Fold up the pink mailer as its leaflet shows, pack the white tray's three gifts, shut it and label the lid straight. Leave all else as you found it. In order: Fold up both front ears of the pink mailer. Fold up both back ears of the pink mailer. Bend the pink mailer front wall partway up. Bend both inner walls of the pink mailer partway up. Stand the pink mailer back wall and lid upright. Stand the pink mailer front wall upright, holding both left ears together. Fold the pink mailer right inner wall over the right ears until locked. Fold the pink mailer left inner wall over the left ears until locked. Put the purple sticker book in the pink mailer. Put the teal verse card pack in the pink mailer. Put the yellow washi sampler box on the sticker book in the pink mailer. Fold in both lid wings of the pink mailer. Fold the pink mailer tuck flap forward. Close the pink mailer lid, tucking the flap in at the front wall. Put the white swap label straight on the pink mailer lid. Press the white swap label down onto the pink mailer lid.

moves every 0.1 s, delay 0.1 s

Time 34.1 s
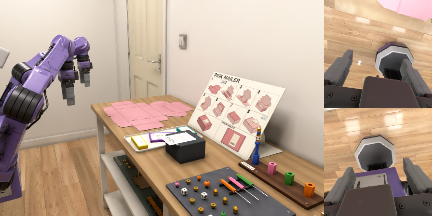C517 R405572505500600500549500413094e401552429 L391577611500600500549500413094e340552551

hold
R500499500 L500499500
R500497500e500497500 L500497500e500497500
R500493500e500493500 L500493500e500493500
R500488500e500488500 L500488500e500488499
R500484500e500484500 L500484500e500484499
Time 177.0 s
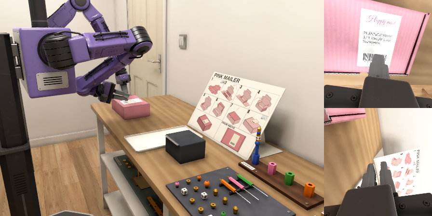C517 R459580553584534542530406516014e477511508 L450593603520598490542483411000e397468595

R500500500500500500540 L475464541498500501540
R499500500500500500515 L471462545498500502533
L471462545497500502500
L471461544497500503500
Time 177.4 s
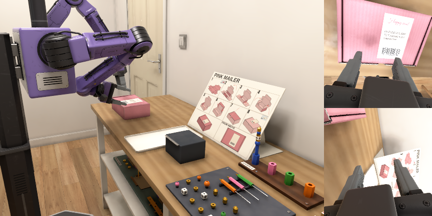C517 R459580553584534543530406515060e477511508 L441581617519597488543481412060e385461600

L472461544497500503500
L473463542
L480474531499500502500e482493503
L489486517e493496500
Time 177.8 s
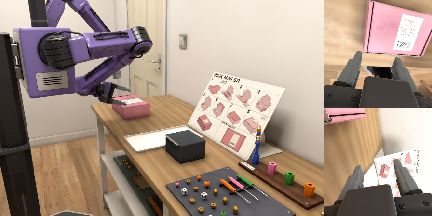C517 R459580553584534543530406515060e477511508 L432569631517597485543479412060e375457603

Le500499499
hold
hold
hold
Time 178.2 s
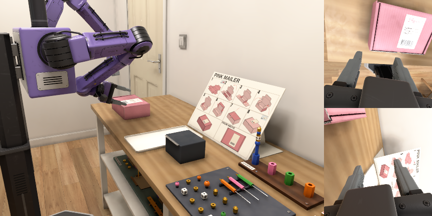C517 R459580553584534543530406515060e477511508 L432568632515598485543479412060e374457603

hold
hold
hold
hold
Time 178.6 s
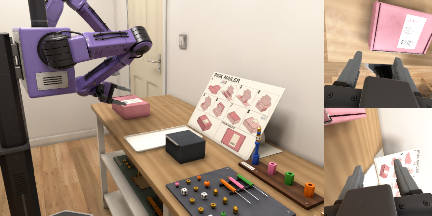C517 R459580553584534543530406515060e477511508 L431568632515598485543479412060e374457603

hold
hold
hold
hold
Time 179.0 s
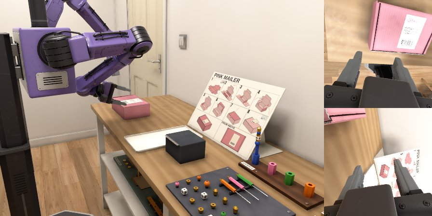C517 R459580553584534543530406515060e477511508 L431568632515598485543480412060e374457603

hold
hold
hold
hold
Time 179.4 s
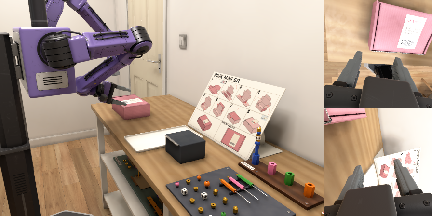C517 R459580553584534543530406515060e477511508 L431568632515598485543480412060e374457603

done
